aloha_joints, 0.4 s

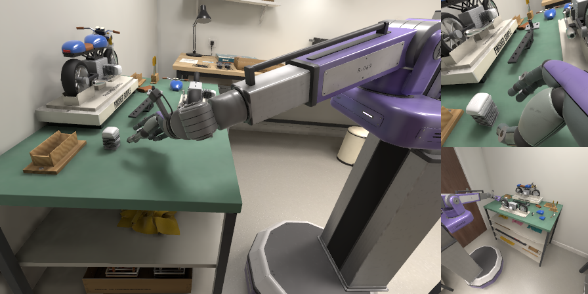R joints -21 72 136 -68 -63 164, 762 89 913, 82 -6 -57, -7 -100 0, 44, tips 15 18 122, 24 77 123, 6 77 123, -8 32 78, -19 32 71. Torso joints 703. Base. Camera 603 656 1201, -11 -87 -48, -99 7 11
[-0.369, 1.264, 0.136, -1.183, -1.099, 2.860, 0.47, 0.015, 0.018, 0.122, 0.024, 0.077, 0.123, 0.006, 0.077, 0.123, -0.008, 0.032, 0.078, -0.019, 0.032, 0.071, 0.703, 0.000, 0.000, 0.000]

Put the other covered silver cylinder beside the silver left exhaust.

[-0.346, 1.267, 0.155, -1.183, -1.077, 2.847, 0.48, 0.015, 0.018, 0.122, 0.024, 0.077, 0.123, 0.006, 0.078, 0.123, -0.008, 0.031, 0.078, -0.018, 0.032, 0.071, 0.703, 0.000, 0.000, 0.000]
